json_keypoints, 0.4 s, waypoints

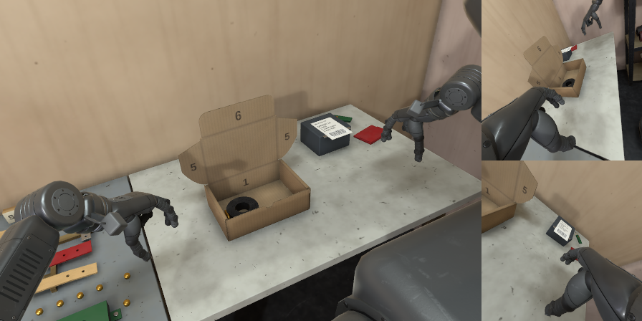R 494 -370 136, 1 1 -100, 100 0 1, 91, tips 15 -6 124, 24 100 125, 7 100 125, -10 40 66, -22 39 60. L 467 260 160, -3 -20 -98, -63 77 -14, 67, tips 15 -6 124, 24 -88 126, 6 -88 125, -10 -40 66, -21 -39 60. Base. Camera -41 252 658, 77 -27 -58, -40 -91 -10
{"right": {"points": [492.7, -370.5, 256.4, 437.9, -369.8, 136.0, 549.2, -370.0, 136.8], "thumb": [14.8, -6.1, 124.0], "index": [23.8, 100.1, 125.4], "middle": [6.5, 100.3, 125.2], "ring": [-10.0, 40.1, 66.4], "little": [-21.6, 39.4, 59.7]}, "left": {"points": [470.6, 284.1, 277.2, 439.7, 293.5, 153.7, 494.2, 226.6, 165.7], "thumb": [15.2, -5.9, 123.9], "index": [23.6, -87.7, 125.6], "middle": [6.0, -88.3, 125.2], "ring": [-9.8, -40.4, 66.3], "little": [-21.0, -39.3, 59.8]}, "base": [0.0, 0.0, 0.000]}

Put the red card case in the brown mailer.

{"right": {"points": [489.9, -382.2, 256.5, 434.9, -381.5, 136.2, 546.2, -383.6, 136.8], "thumb": [14.8, -6.1, 124.1], "index": [23.7, 99.4, 125.6], "middle": [6.5, 100.5, 125.1], "ring": [-10.0, 40.2, 65.8], "little": [-21.4, 39.4, 59.8]}, "left": {"points": [470.7, 284.2, 277.1, 439.7, 293.7, 153.6, 494.3, 226.7, 165.6], "thumb": [15.3, -6.8, 123.9], "index": [23.6, -87.9, 125.6], "middle": [6.0, -88.5, 125.2], "ring": [-9.9, -40.6, 66.2], "little": [-20.7, -39.3, 59.8]}}
